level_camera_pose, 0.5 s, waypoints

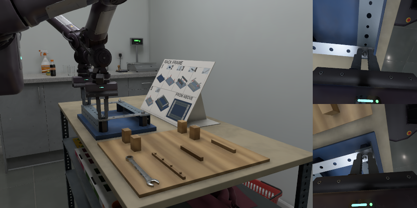R -197 230 907, 0 100 0, -96 0 -27, 13. L -323 230 1155, 0 100 -1, -89 -1 -47, 13. Base. Camera 309, 0 20 98, 100 1 0
R451557477500600500404500473013 L419557539500600499411499453013 B500500500

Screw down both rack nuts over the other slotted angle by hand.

R451558477500600499401500488009 L419558539500600500412500453012
